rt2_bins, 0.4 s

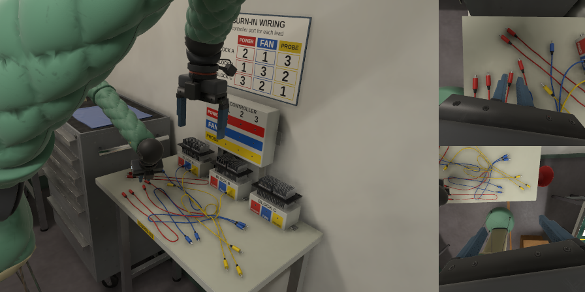R 530 -233 1220, 0 0 -100, 20 -98 0, 110. L 615 199 857, 18 55 -82, 95 -31 0, 20. Base. Camera 69 -782 1476, 64 66 -39, 74 -67 6

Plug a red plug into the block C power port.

0 128 128 128 128 128 128 0 130 133 103 126 128 129 209 128 128 128
